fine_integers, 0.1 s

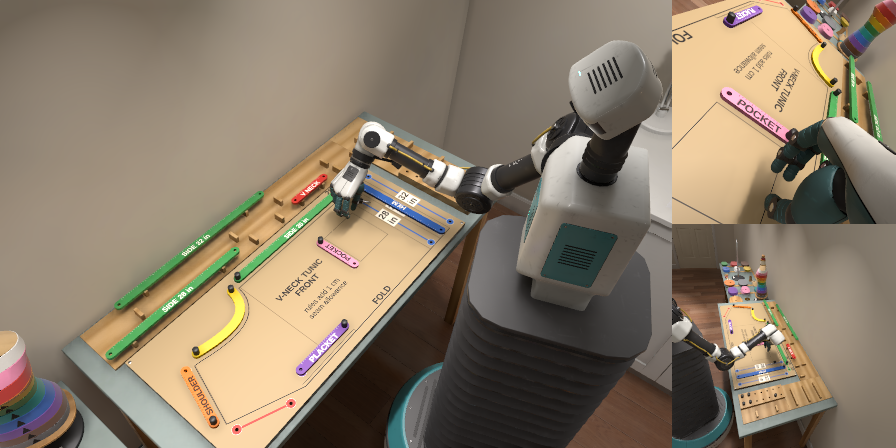R 513 -222 61, 2 4 -100, 35 94 4, 20, tips 15 30 124, 24 65 125, 6 65 125, -10 41 66, -22 39 59. Base. Camera 191 840 1248, 21 -63 -75, -95 -32 0
51298,-22224,6092,5550,30806,618,2020,1548,2955,12426,2385,6477,12508,600,6474,12542,-979,4066,6573,-2188,3949,5925,0,0,0

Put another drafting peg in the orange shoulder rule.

48544,-27221,6000,5544,30846,625,1991,1562,3011,12434,2388,6430,12521,586,6437,12544,-981,4014,6573,-2075,3953,5927,6,10,0
